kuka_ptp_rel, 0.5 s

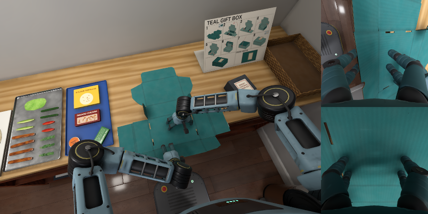R joints 80 14 -116 79 -95 61 158, 461 -45 875, 0 0 -100, 1 100 0, 108, tips 19 -62 131, 19 62 131, -19 62 131, -19 -62 131. L joints 71 22 -120 127 -150 90 117, 314 62 913, 46 7 -88, 89 -4 46, 59, tips 18 36 131, 19 -40 131, -19 -38 131, -19 35 131. Torso joints 818. Base. Camera 215 104 1681, 41 -8 -91, -23 -97 -2

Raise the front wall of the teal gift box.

R: GRIP(105.4)
L: PTP_REL {A1 4.68, A2 4.03, A3 8.58, A4 -5.62, A5 15.37, A6 -5.78, A7 -12.89}
L: GRIP(41.8)
L: SET_index({index_x 0.0, index_y 2.9, index_z 0.5})
L: SET_middle({middle_x 0.0, middle_y 3.5, middle_z -0.8})
